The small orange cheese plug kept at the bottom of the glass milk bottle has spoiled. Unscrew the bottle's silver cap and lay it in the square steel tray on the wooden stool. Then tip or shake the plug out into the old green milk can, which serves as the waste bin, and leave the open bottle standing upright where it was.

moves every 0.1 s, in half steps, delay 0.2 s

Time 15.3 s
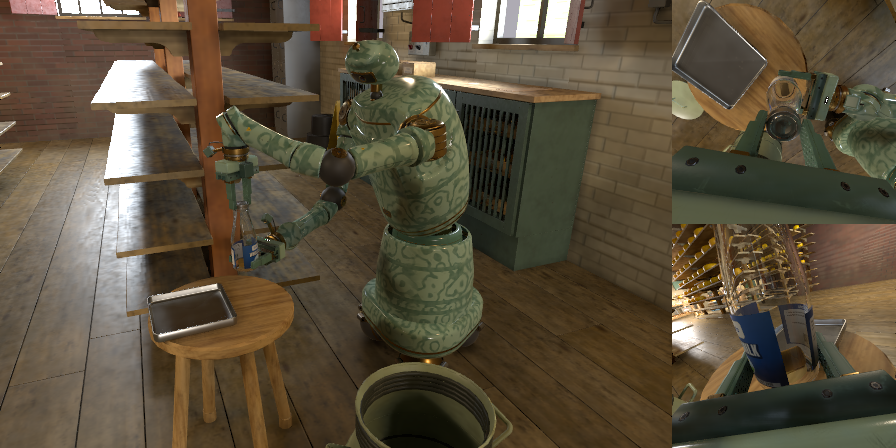C521 R431643554447501415415499553070e496632663 L433603560500600500549500587043e498569535

L502496502500394500500
L502496502500394500500
L502496502502394500500
L502496502502394502500
L502494504502394502500
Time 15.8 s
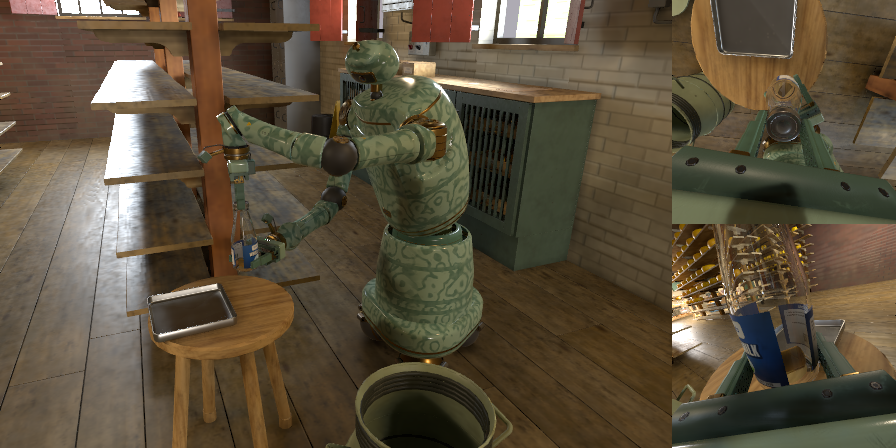C521 R431643554446500416416500554070e497632663 L433603560500600499466501594043e499562533

L500494504502394502500
L500494504502394502500
L500496504502394502500
L500494504502394502500
L500494504502394504500
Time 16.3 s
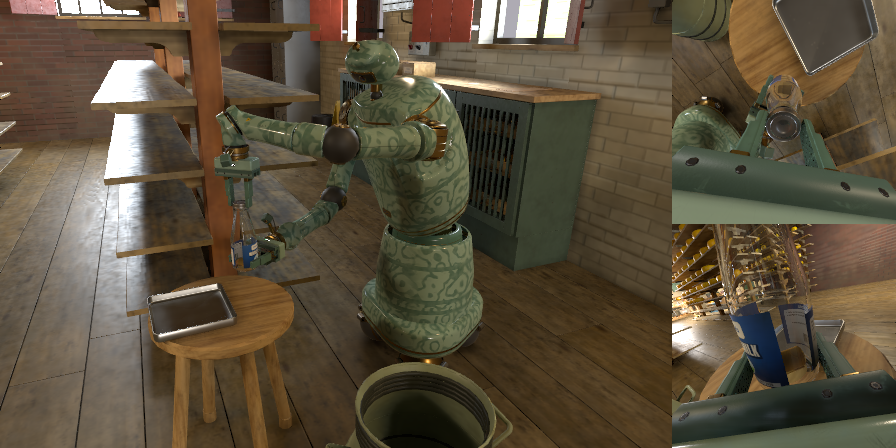C521 R431643554446500416416500554070e497632663 L433603559501600499403501525043e500555533

L500494504500396504500
L500494502500396502500
L500494502500394502500
L500494502500394502500
L500494504500394502500
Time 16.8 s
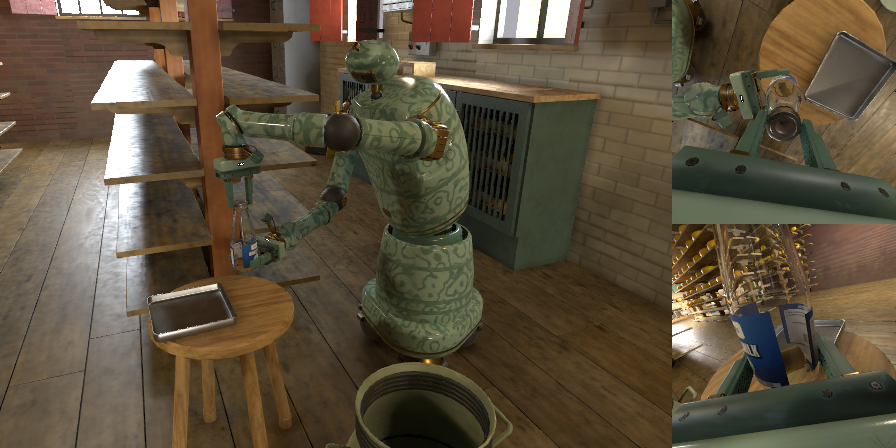C521 R431643554446501416416501554070e497632663 L433603559501600500431500428043e501547534

L500494504500396502500e503466510
L500494504500396502500
L500494502500394502500
L500494502500394502500
L502494502500394502500e501484506
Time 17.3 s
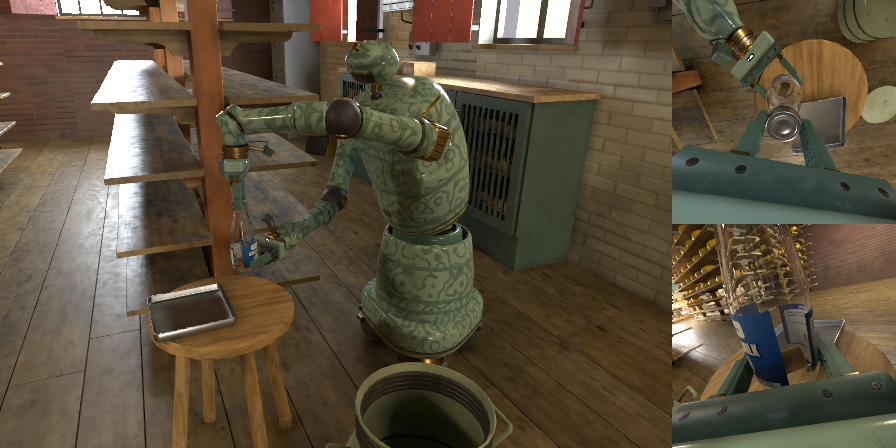C521 R431643554446501416416501554070e497632662 L433603560501600499520499402043e501539537

L502494504500396502500e502496500
L500494502500394502500e502504496
R502498502500500502500 L500494502502400502500
L502494500500436500500
L502490502
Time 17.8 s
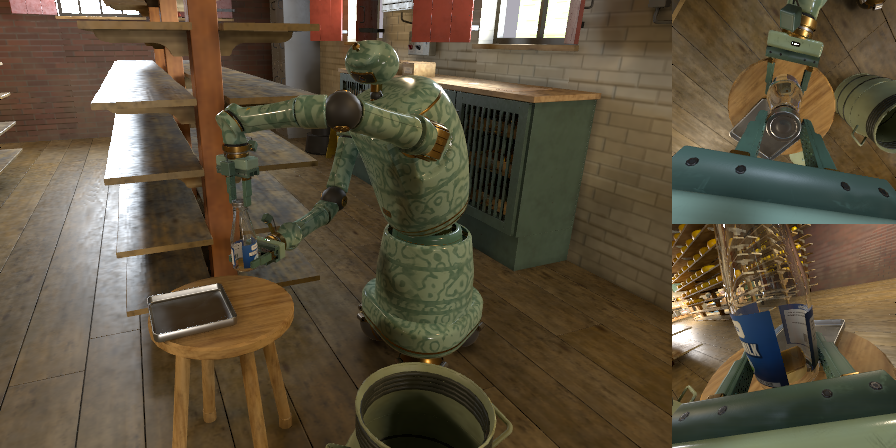C521 R431643554446500416416501554070e497632663 L433602560500600499588500452043e501537537

hold
L502496500
hold
hold
L502492502
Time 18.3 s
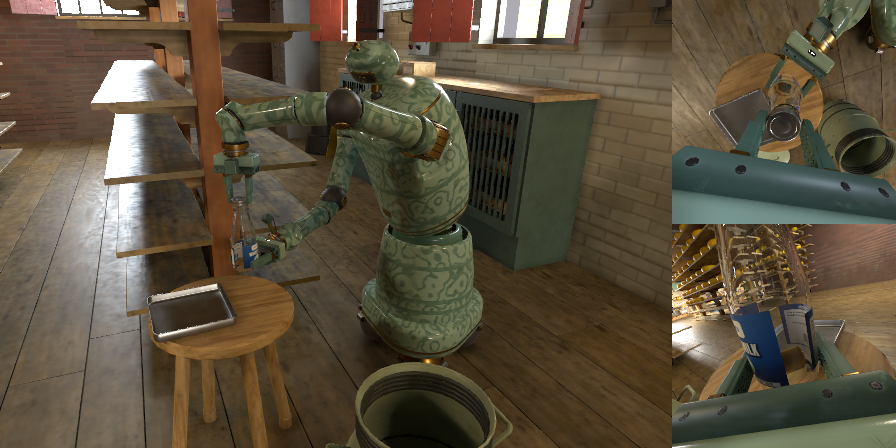C521 R431644554446500416416500554070e497632663 L433601560500600500598499478043e502536538

L500486498500502502500
L497478488500510504500
L493474471498520504500
L484478446495536508500
L478490425491550509500
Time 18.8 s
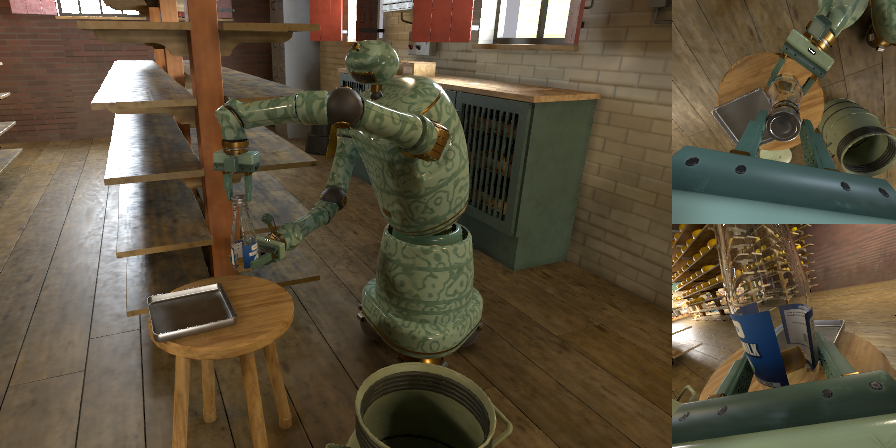C521 R431643554446500416416500554070e497632663 L433598558499600499596501473043e503535537

L473510411489560511500
L470528406487564513500
L469550408484564514500
L473566415482558514500
L478578425484550514500
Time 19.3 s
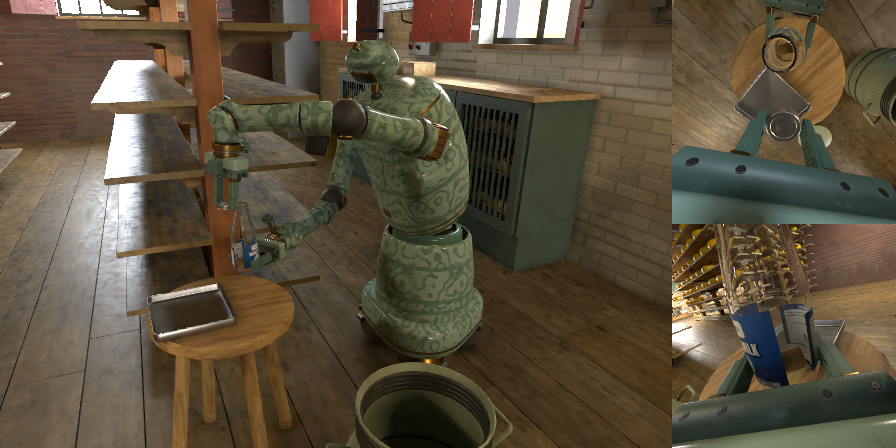C521 R431643555446500416416500554070e497632663 L425600537488599494572504431043e504546530

L480584442487542513500
L486588460489528509500
L492590477493516505500
L497594492
L500596500e493546509
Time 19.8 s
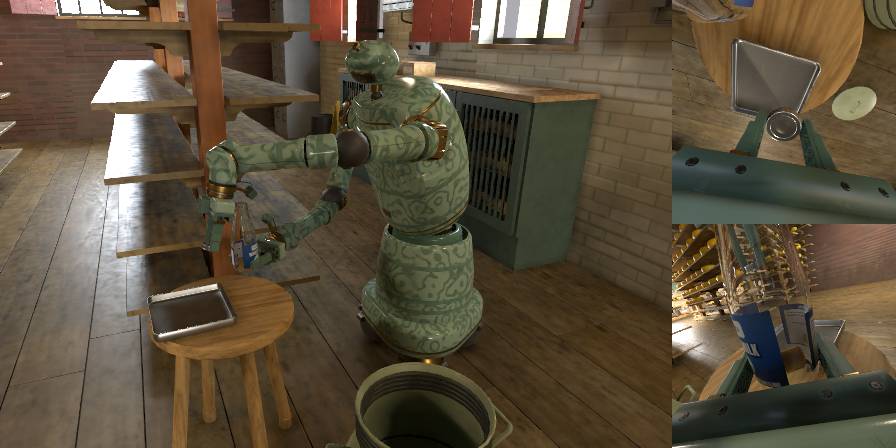C521 R431644554446500416416500554070e497632663 L420622521476596489541500409043e505562526

L502596502
L502592502
L502588502
L502580500
L502564500
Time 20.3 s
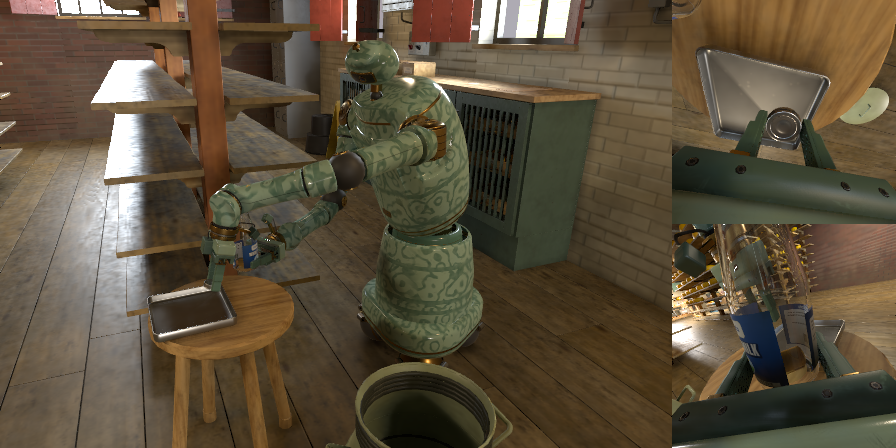C521 R431643554446500416416500554070e497632663 L420647520475596489540500408043e503575530

L502546502
L500528502
L500516502
L502506500
L502502500500500500515
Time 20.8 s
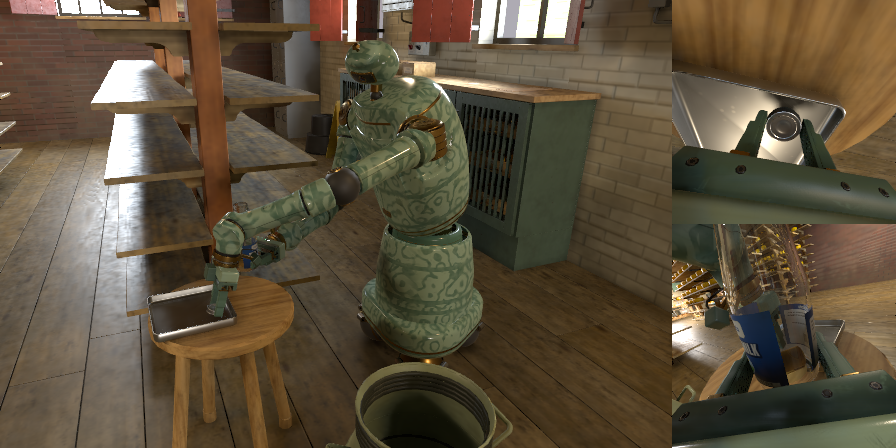C521 R431643554446500416416500554070e497632663 L419661520475596489540500408043e501583535

hold
hold
hold
hold
hold
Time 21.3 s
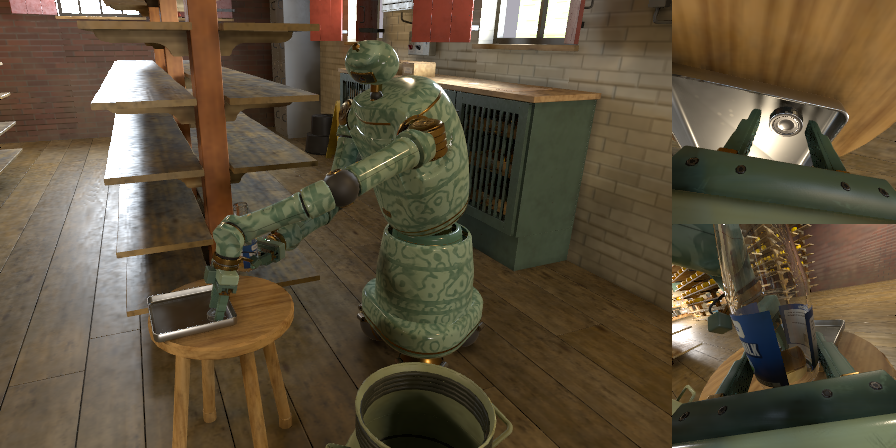C521 R431643554446500416416500554070e497632663 L419662520475596489540500408058e501584536

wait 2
L502488500
L502478500
L504462500502498500500
L506452505506494499540e508466479
L511446513518486498540e508466479
L520450520531476493539e512474479
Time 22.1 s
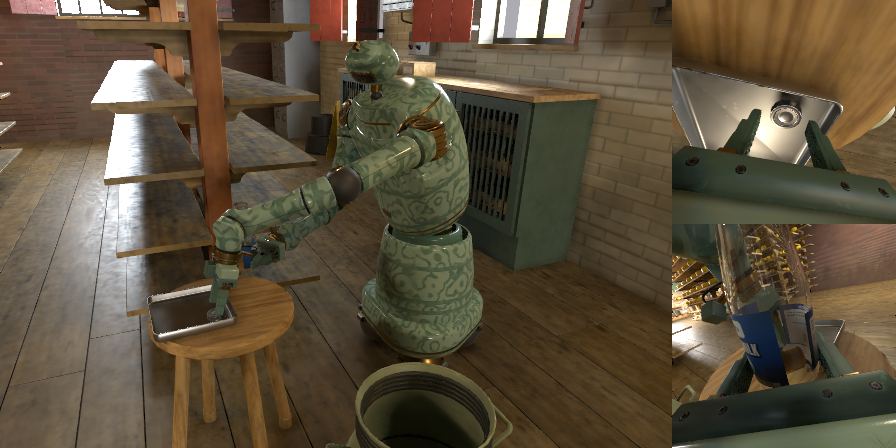C521 R431644554446500416416500554070e497632663 L420657520475596490541501409058e502581533

L529458527543464490500
L533466532551456489500
L534468536557452490500
L536468538562452488500
L534468536562452488500
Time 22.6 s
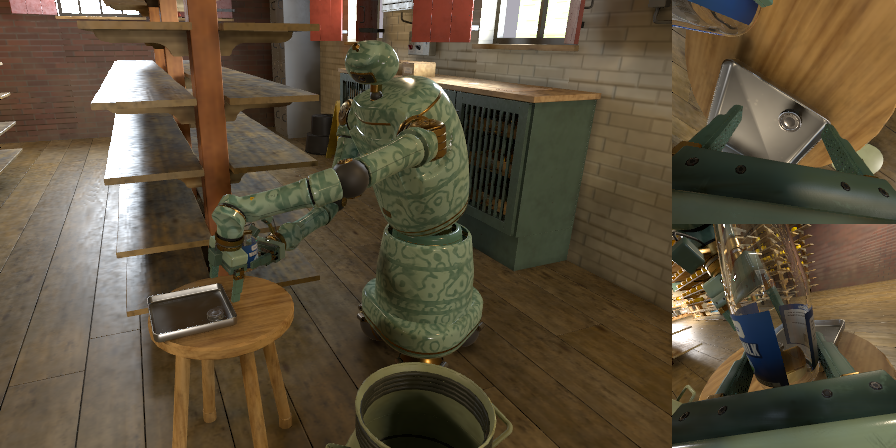C521 R431644554446500416416500554070e497632663 L426646526480597517565526429102e506575527

L532466536560452488500
L532466536560452488500e556526466
L533466534562450486500e566544469
L531464531562450486500e573550472
L529464529562452488500e579554476
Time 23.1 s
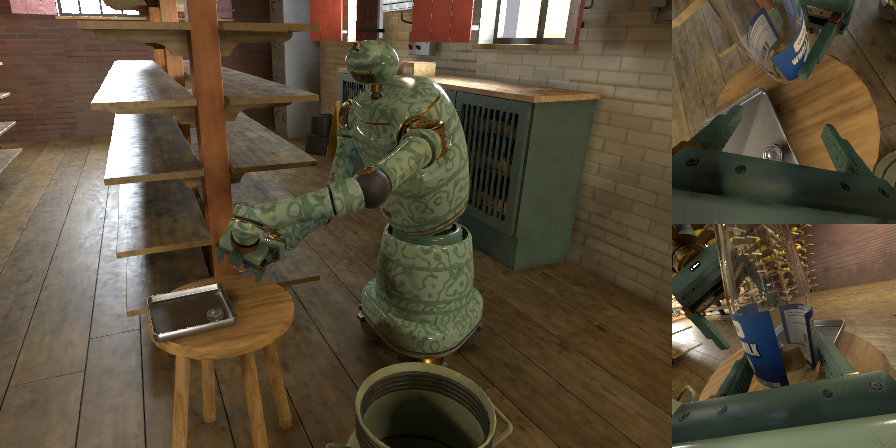C521 R431643555446500416416500554070e497632663 L434638536473578556589542484102e518578518

L529464529559452490500e584552481
L529464527560450488500e588554487
L526462525560452488500e587554497
L522468524555456490500e580556504
L514478524545462493500e563546509
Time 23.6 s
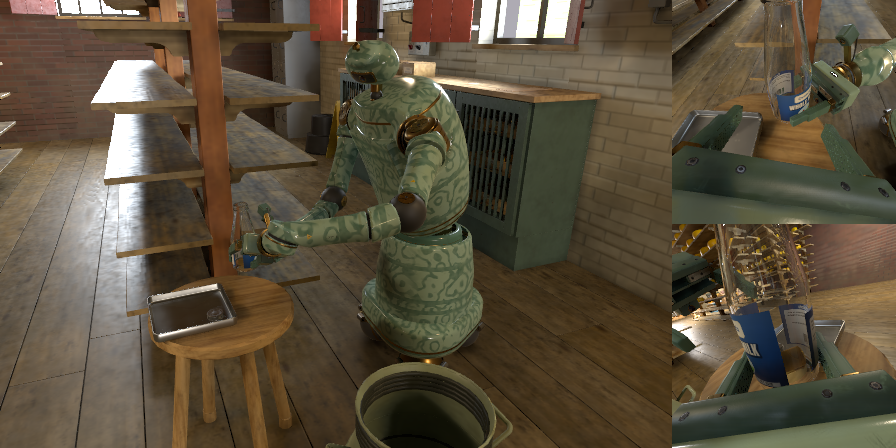C521 R431643554446500416416500554070e497632663 L442629543451546574587524543102e538591512

L506488523535472494500
L500494518523482496500
L497500514510492499500
L497502508
hold
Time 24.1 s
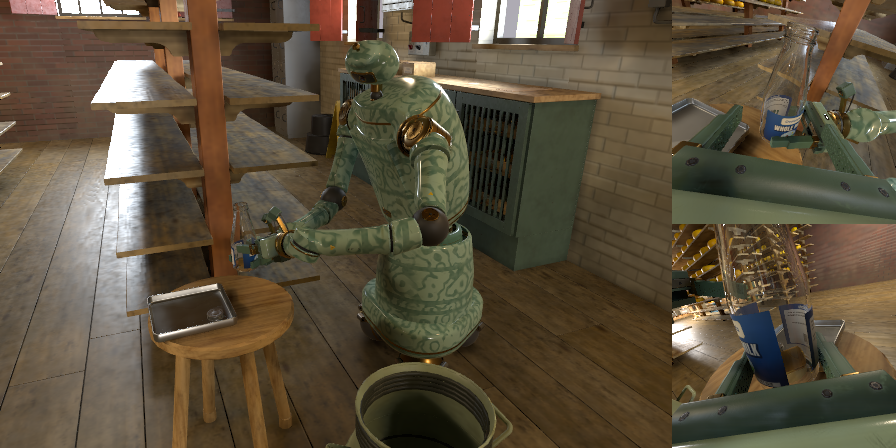C521 R431643554446500416416500554070e497632663 L444625548434527570573501569102e552601513

hold
hold
L495500508
L486504517
L475508528
L466512539
